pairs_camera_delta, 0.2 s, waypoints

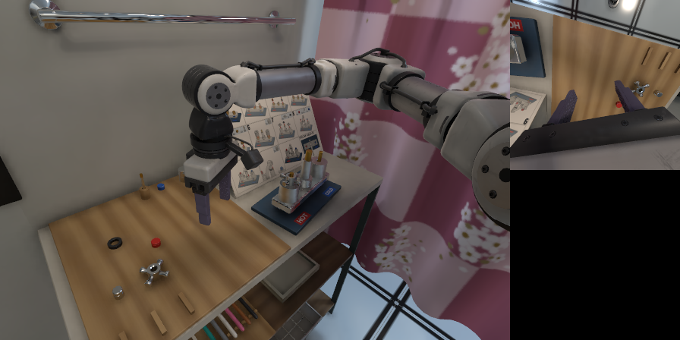R -77 69 510, -3 85 52, -36 48 -80, 70. Base. Camera 451, 5 -85 -53

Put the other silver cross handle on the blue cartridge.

position x=-43 y=+26 z=-22 rotation rx=+0.2 ry=-4.8 rz=-2.7 | base forward=+0 left=+0 turn_left=+0.0
